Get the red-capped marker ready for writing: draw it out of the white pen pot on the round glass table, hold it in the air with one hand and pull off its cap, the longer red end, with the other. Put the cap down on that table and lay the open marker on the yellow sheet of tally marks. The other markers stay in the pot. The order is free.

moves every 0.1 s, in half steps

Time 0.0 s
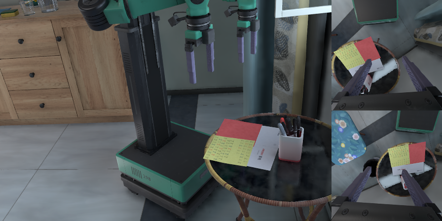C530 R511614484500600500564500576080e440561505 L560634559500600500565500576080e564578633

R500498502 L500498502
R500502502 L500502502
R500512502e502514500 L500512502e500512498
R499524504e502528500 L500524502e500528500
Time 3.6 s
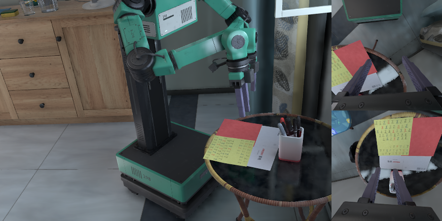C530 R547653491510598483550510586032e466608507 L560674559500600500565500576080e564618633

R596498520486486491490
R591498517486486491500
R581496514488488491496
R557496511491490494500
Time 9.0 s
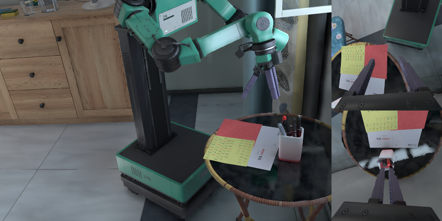C530 R570643494519596479558506581010e486604513 L554668550449586494529524593063e562619625

R507510497505536497500
R505512497505534497500
R506510499505534497500
R507510497505534497500
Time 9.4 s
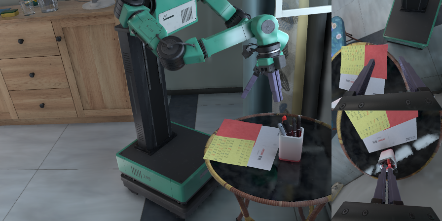C530 R571646493515597479578502563004e490604516 L554668550449586494529524593063e562619625

R507510497505534497508
R506510499505534497500
R505510497503534497510
R505510497503534497500
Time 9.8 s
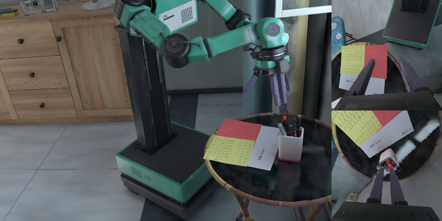C530 R573649492511597479591499540014e494604519 L554668550449586494529524593063e562619625

R507510497505534497500
R506510499504534499500
R504510499504534499504
R504512499505534497500
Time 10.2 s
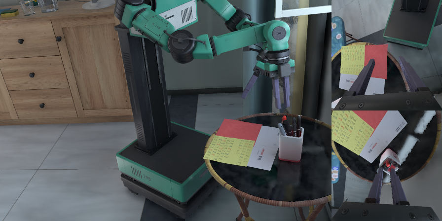C530 R575652492506598480599497515018e499602523 L554668550449586494529524593063e562619625

R507510497505534495500
R507510497505534497500
R504510499505532497503
R504506501503526497500
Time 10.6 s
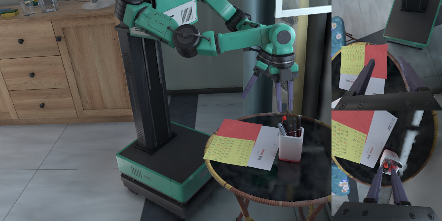C530 R576654491504598483599494490021e504599526 L554668550449586494529524593063e562619625

R502504500502518498500
R500502500500510500500
hold
hold
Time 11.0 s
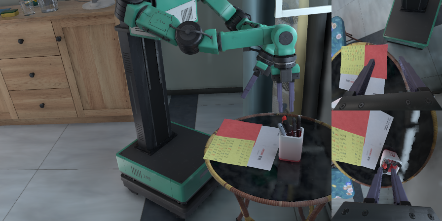C530 R577655491503598483598494483021e506597528 L554668550449586494529524593063e562619625

hold
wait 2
R494508499500500498503
R494518499
R494522499
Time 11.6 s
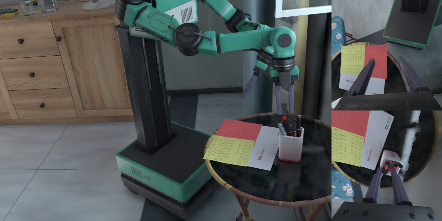C530 R576657491503598483598494483024e505599528 L554668550449586494529524593063e562619625

R496520499
R496520499
R496518499
R494518499
